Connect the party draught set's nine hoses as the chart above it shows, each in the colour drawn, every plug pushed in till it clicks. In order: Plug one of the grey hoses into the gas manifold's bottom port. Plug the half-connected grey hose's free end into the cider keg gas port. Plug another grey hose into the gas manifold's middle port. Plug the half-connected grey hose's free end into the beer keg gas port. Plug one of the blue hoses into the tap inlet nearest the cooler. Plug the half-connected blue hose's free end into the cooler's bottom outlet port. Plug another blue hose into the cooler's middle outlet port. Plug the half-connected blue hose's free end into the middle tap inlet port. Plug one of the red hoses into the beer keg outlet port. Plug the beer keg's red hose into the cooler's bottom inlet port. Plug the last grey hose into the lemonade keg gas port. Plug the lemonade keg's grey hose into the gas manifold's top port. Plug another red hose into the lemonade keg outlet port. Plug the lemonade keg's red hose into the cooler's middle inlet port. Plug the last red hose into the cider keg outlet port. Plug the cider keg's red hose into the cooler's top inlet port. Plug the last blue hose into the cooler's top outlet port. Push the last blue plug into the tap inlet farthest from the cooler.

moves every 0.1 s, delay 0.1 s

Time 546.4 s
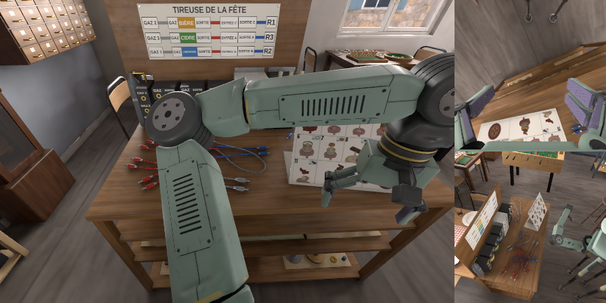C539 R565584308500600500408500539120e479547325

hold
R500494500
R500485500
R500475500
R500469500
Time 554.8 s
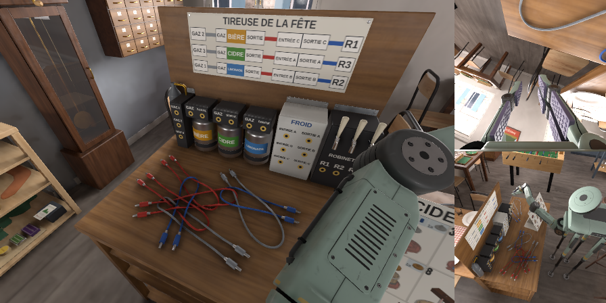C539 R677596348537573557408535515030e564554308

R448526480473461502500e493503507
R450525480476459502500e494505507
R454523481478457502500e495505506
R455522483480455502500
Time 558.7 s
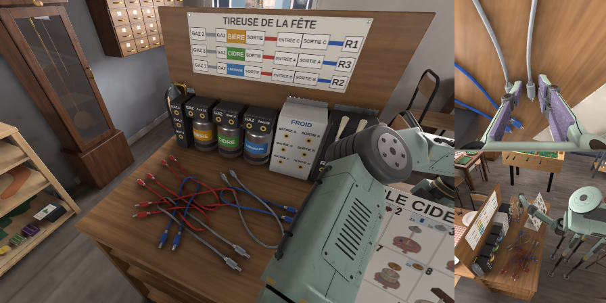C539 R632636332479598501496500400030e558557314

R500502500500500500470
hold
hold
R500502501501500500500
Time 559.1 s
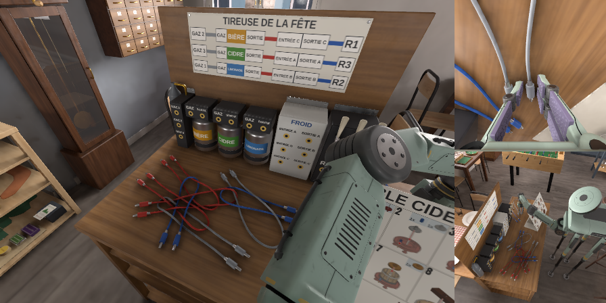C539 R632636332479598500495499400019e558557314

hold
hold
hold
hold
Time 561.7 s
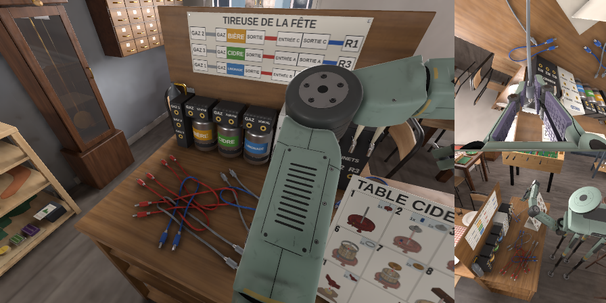C539 R617563328506577564400508500015e527533318

R492446496525525499500e471500508
R493445497525522496500e473506509
R495442498524519494500e475506508
R497442499523517493500e479508508
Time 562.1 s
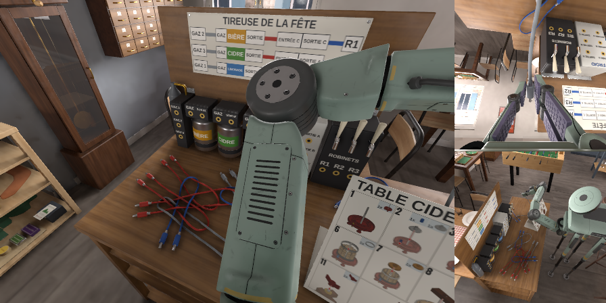C539 R613540327534550580407504536015e516534321

R499441500521514492500e482509508
R500440501520513491500e488513508
R501438503517511490500e494513508
R500438506515509491500e502516509
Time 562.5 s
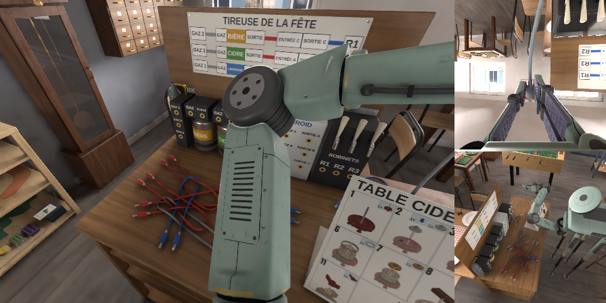C539 R612515326554521581417500555015e511538324

R496443509513507492500e499511506
R490449511512505492500e490506503
R480457513510502492500e481502502
R473464514508500493500e478503502
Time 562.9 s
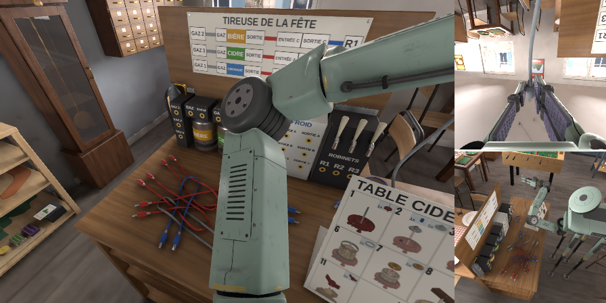C539 R609492330562500578422499562015e508541326

R471468516506499495500e478502501
R470469517504498496500e481500499
R470469517502497497500e483497498
R468471518501496498500e483496497
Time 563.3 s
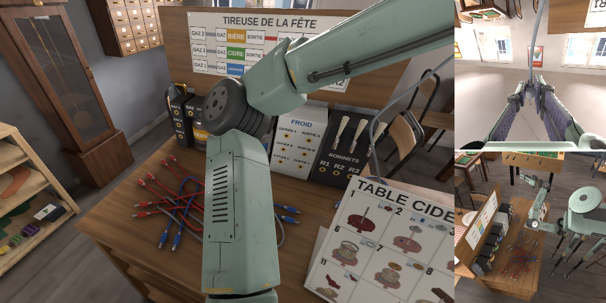C539 R597479336560490579420499561015e500541326

R463481520500495499500e480498497
R456493521498494501500e474504499
R448509522496492502500e468511500
R444520521495491503500e465516500
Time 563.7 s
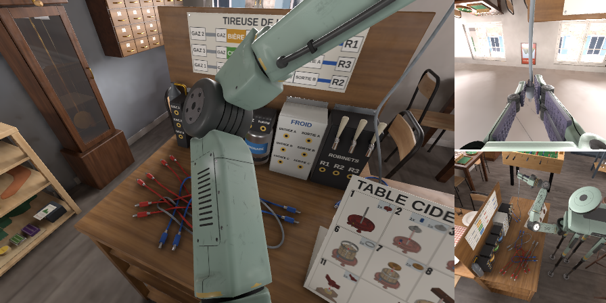C539 R581473344555491583416500555015e489542325

R441526521494490503500e461519498
R440528521493490504500e456516493
R439529521492490504500e456517491
R439529521492491503500e461520491
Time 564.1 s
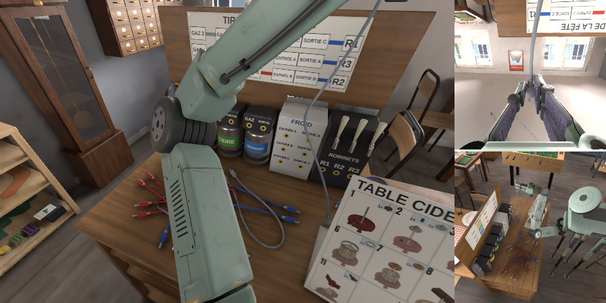C539 R556483353543500590410500543015e472550324

R441533522491491503500e465525492
R443536521489491504500e469524491
R446540519487491505500e467520486
R449543517486492505500e459513476
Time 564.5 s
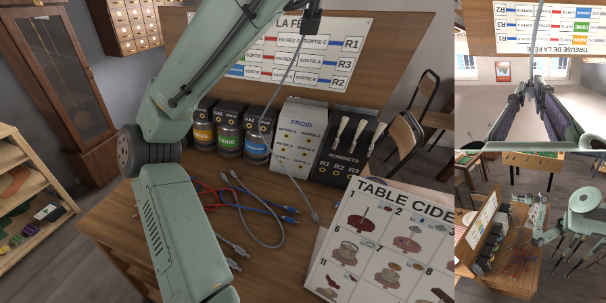C539 R532497362531515594405500532015e457560319

R451546517484492504500e455507468
R452547516483493504500e462508470
R451549516481493504500e466507469
R452549516481493504500e469502467
